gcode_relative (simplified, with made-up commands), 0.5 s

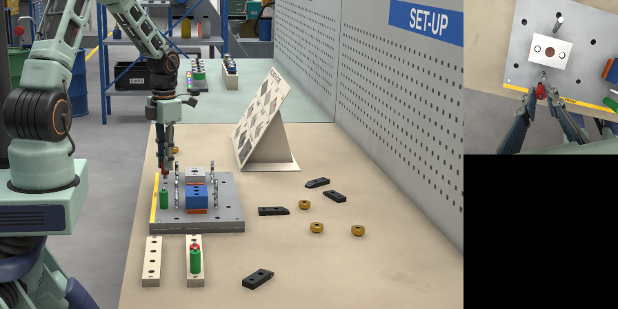R 281 392 93, 0 0 -100, 49 -87 0, 21. Base. Camera 312 -1302 630, 9 95 -29, 100 -9 1

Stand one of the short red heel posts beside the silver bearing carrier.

G91 G1 X0.7 Y1.3 Z-6.6 A0.0 B0.0 C0.0 S10.1
